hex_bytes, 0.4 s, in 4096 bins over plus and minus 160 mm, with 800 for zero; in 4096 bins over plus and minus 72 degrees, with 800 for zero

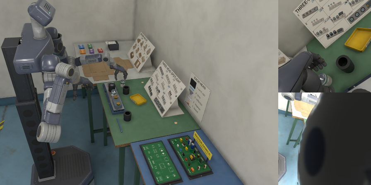R -279 738 1016, 0 100 0, 42 -1 91, 96, tips 15 -12 123, 21 106 124, 4 106 125, -13 107 122, -28 104 102. L -92 989 1601, 3 100 2, -97 3 -25, 57, tips 15 -11 125, 21 -82 125, 4 -82 125, -12 -83 122, -28 -85 109. Base. Camera 1106, 4 57 82, 100 -7 0

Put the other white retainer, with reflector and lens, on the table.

800800800800800800000800800800800800800800800800800800800800800800C4DA8376D8028047C868F800800800800800800800800800800800800800800800800800800
